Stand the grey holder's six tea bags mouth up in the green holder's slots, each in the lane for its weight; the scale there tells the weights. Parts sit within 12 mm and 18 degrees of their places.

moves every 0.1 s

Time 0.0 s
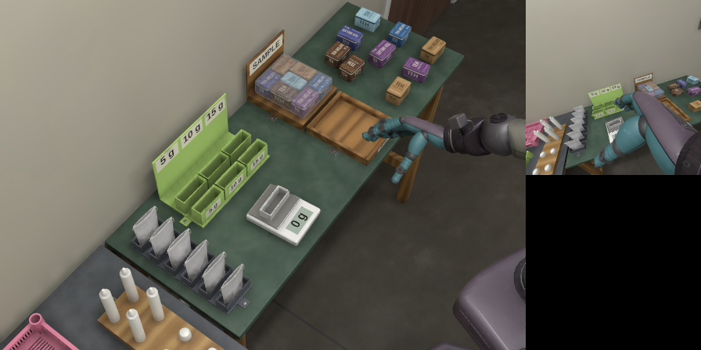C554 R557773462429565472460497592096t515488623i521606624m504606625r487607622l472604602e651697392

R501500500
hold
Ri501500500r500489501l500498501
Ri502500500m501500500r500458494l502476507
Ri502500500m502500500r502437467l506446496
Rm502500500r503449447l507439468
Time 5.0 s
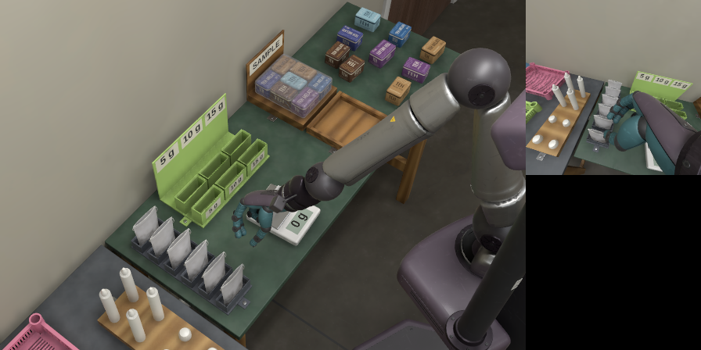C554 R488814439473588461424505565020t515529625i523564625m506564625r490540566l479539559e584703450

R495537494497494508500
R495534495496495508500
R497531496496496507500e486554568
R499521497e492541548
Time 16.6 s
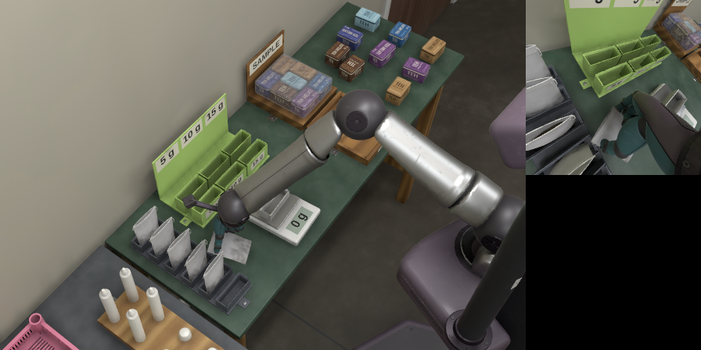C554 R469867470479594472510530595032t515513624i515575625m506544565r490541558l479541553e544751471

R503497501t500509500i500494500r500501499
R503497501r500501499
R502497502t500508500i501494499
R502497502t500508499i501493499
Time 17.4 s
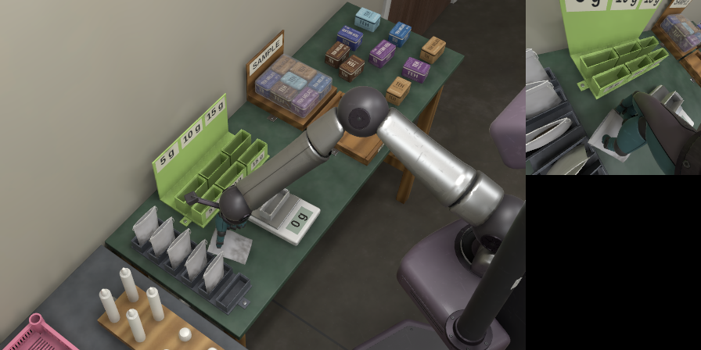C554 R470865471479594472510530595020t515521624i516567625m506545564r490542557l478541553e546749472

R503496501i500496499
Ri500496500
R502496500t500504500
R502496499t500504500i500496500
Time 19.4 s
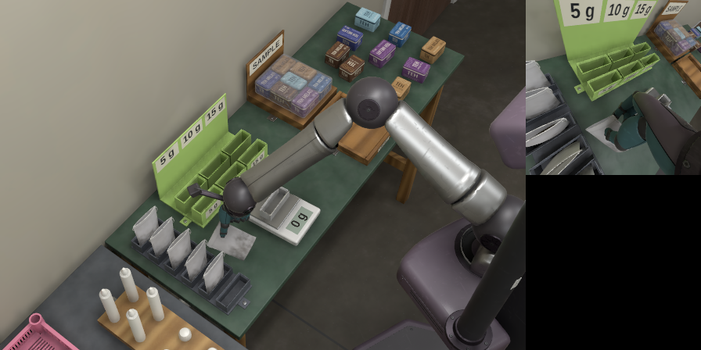C554 R473858471479594472510530595002t516533623i517557624m506544564r490542557l478541553e549743472

R501492499
R501492500
R502493500
R502495500
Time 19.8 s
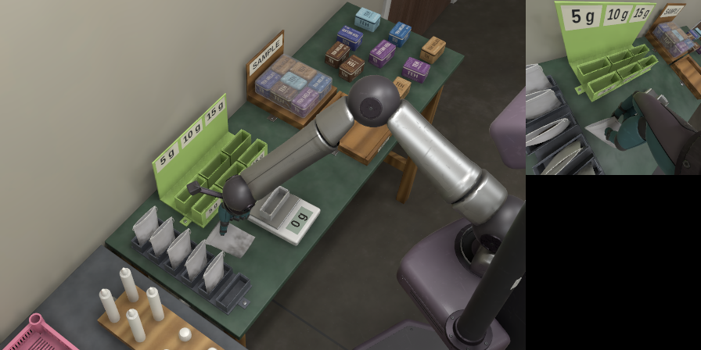C554 R472855471479594473510530595001t515534623i517556624m506544564r490542557l478541553e550741471

hold
hold
hold
R501489500e504497503
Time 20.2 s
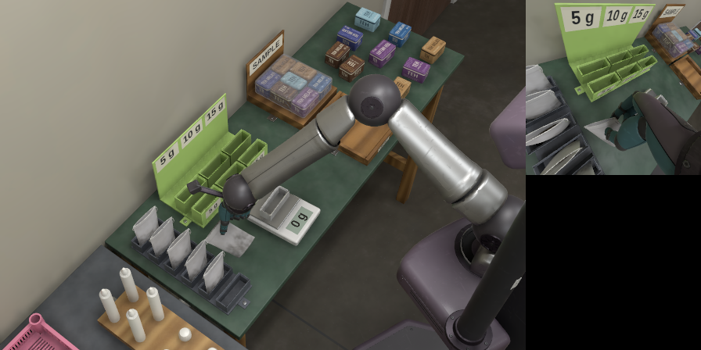C554 R473855471479594472510530595001t516534623i517556624m506544564r490542557l478541553e550741471

R501478500e508491502
R501465500500500501500e513483501
R502458500500498503500t501503500e518477501
R506455503500494510500
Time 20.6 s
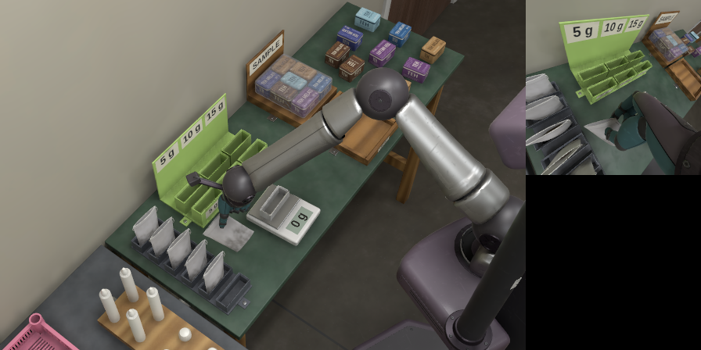C554 R473845471478594472509530595001t516534623i517556624m506544564r490542557l478541553e554736472

R511455507499489518500
R520462515499486524500t500504499i500496499
R527471521498485526500
R529483521498486523500e542472503
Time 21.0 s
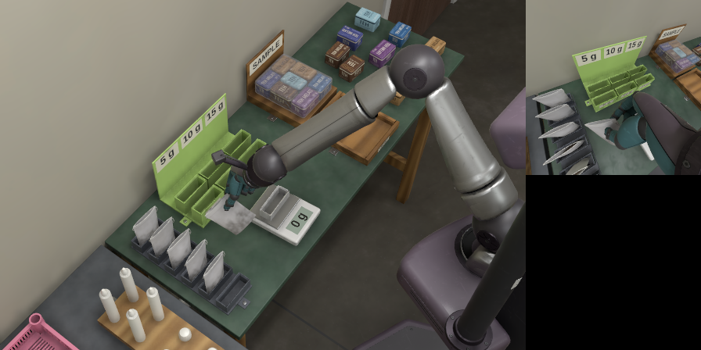C554 R477832476460586468488530595001t516534624i516555624m506544564r490542557l478541553e569722473

R527492519498489519500e533484507
R525498516498490515500t501504499e531498521
R525502516498490514500
R527502518498489516500
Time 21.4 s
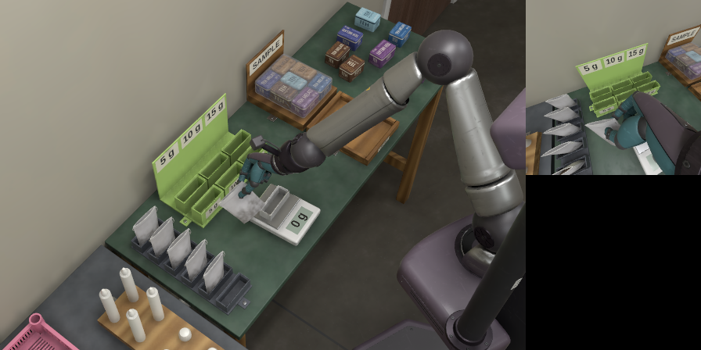C554 R485830482449576460471528591000t516534624i516555624m506544564r490542557l478541553e581719479

R527501520498489518500
R529499523498488521500
R531498527499487524500
R534499530499486526500t500504499
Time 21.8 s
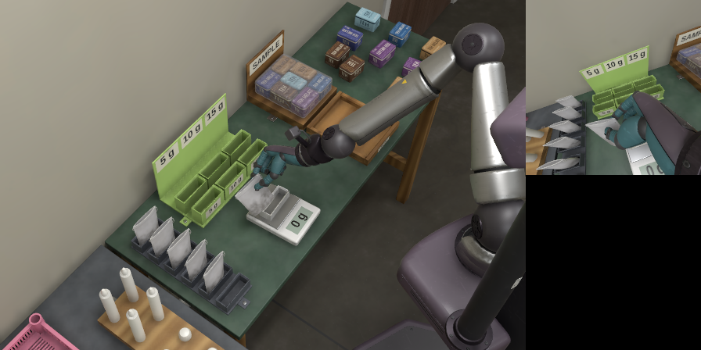C554 R494831488440563450453523585000t516535624i516555624m506544564r490542557l478541553e608740504

R536502533499486528500
R534508531499487526500
R528515525500489521500
R518516516500492515500
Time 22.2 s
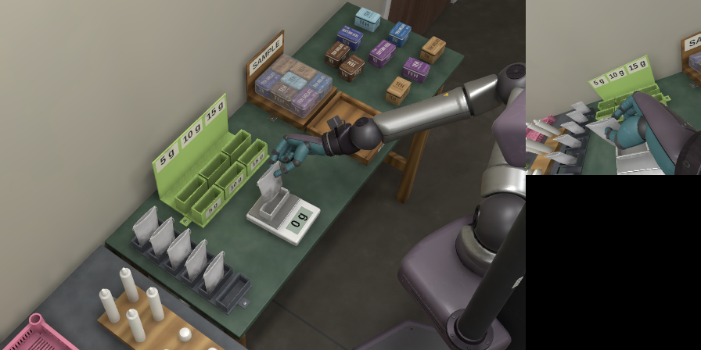C554 R505832498433543440436507576000t516535624i516555624m506544564r490542557l478541553e639777511

R509512508
hold
hold
hold
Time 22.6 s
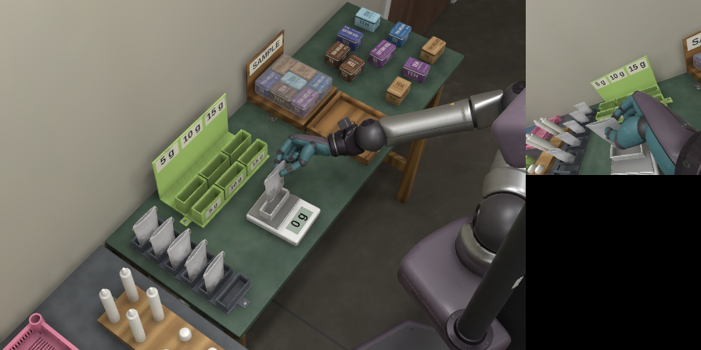C554 R507835500433539437432503574000t516535624i516555624m506544564r490542557l478541553e643786510

hold
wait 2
R500499498
R499499498
hold
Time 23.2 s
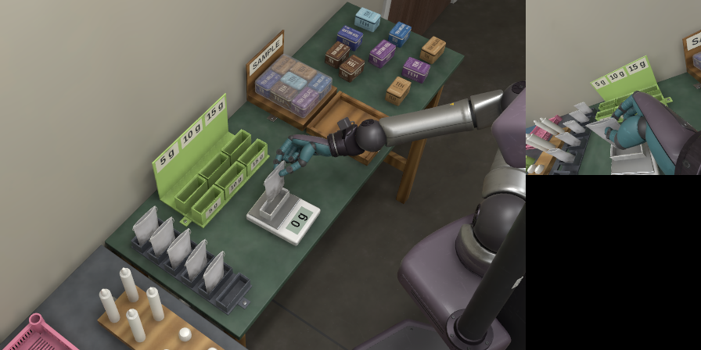C554 R507835500433539437432503574000t516535624i516555624m506544564r490542557l478541553e643786510

hold
hold
R500508499499495502500
R499516499498490503500e487506504
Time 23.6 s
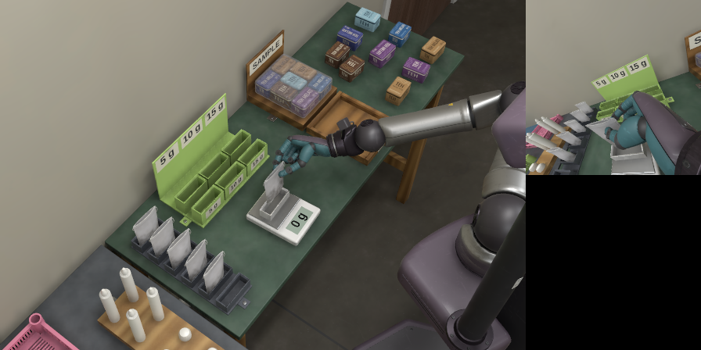C554 R506836500434538435430502572000t516535624i516555624m506544564r490542557l478541553e643786510

R499524499498491503500e486509504
R499525499e488510503
R500525499e490511502
R501523499
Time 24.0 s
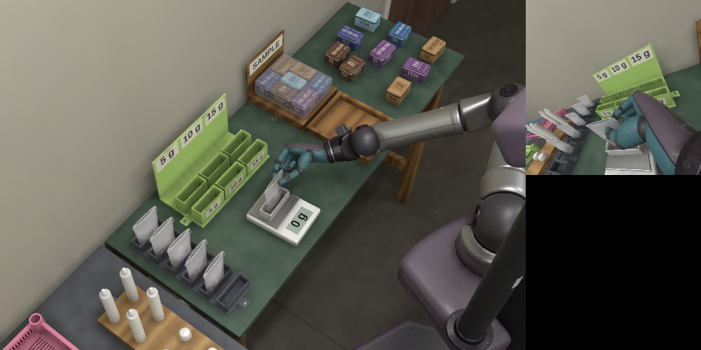C554 R506845499438535430426502567000t516535624i516555624m506544564r490542557l478541553e639790512

R501516499
hold
hold
Rt500504499
